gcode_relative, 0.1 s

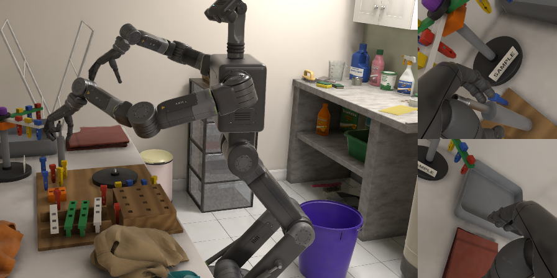R 498 -316 1125, 0 0 -100, 100 0 0, 96, tips 15 -12 123, 21 106 124, 4 106 125, -13 107 122, -28 104 102. L 648 -32 960, 0 0 -100, -99 16 0, 39, tips 15 -20 125, 24 -74 126, 6 -74 125, -10 -40 66, -21 -39 59. Base. Camera 324 1787 1542, -12 -94 -30, -99 12 4

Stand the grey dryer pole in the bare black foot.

T2 G91 G1 X0.0 Y0.0 Z0.0 A0.0 B0.0 C0.0 S36.5
T2 M100 (thumb) -0.1 -3.1 0.0
T2 M100 (index) 0.0 2.8 -0.1
T2 M100 (middle) 0.0 2.6 0.0
